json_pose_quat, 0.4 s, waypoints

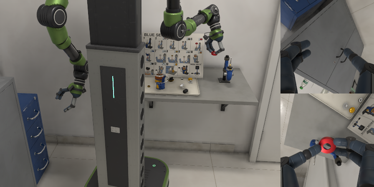R 374 -433 990, 12 0 -99, 72 69 9, 24, tips 0 -20 129, 12 20 131, -12 22 131. L -82 341 784, -23 66 -72, -54 -70 -47, 72, tips 0 45 145, 12 -44 146, -12 -44 146. Base. Camera -1352 -450 1567, 86 23 -45, 26 -97 0
{"right": {"position": [0.374, -0.433, 0.990], "rotation": [0.055, 0.392, 0.918, 0.026], "gripper": 0.024, "thumb": [0.000, -0.020, 0.129], "index": [0.012, 0.020, 0.131], "middle": [-0.012, 0.022, 0.131]}, "left": {"position": [-0.082, 0.341, 0.784], "rotation": [0.316, -0.897, 0.228, 0.207], "gripper": 0.072, "thumb": [0.000, 0.045, 0.145], "index": [0.012, -0.044, 0.146], "middle": [-0.012, -0.044, 0.146]}, "base": [0.000, 0.000, 0.000]}

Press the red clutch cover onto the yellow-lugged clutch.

{"right": {"position": [0.398, -0.531, 0.990], "rotation": [-0.004, 0.315, 0.949, -0.021], "gripper": 0.009, "thumb": [0.000, -0.014, 0.126], "index": [0.012, 0.015, 0.129], "middle": [-0.012, 0.016, 0.129]}, "left": {"rotation": [0.316, -0.898, 0.227, 0.206], "gripper": 0.073, "thumb": [0.000, 0.046, 0.145], "index": [0.012, -0.045, 0.146]}}
